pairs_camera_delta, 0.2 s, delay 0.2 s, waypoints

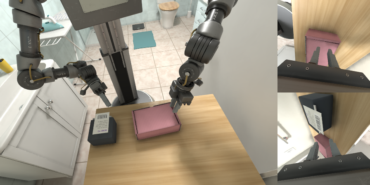R -164 62 690, 56 82 -8, -7 15 99, 36. L 165 70 606, -13 74 65, 18 67 -72, 26. Base. Camera 645, -12 -64 -76

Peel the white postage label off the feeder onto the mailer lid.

R: position x=-64 y=+17 z=+13 rotation rx=-11.4 ry=+8.6 rz=-1.7 | L: position x=+3 y=+1 z=-1 rotation rx=-0.2 ry=-0.2 rz=+0.1 | base forward=+0 left=+0 turn_left=+0.0
